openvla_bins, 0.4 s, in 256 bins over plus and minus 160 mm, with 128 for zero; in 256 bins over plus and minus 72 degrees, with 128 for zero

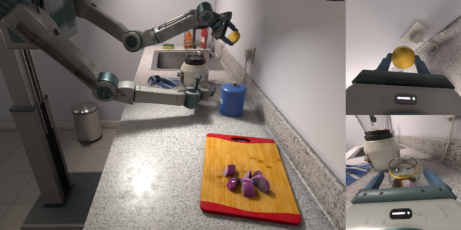R 153 -138 1222, 35 -33 88, 93 18 -31, 110. L 299 -390 1189, 75 33 58, -34 94 -10, 63. Camera 529, 0 -87 -49

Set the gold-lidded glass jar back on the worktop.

128 128 128 128 128 128 162 107 160 135 114 116 149 124
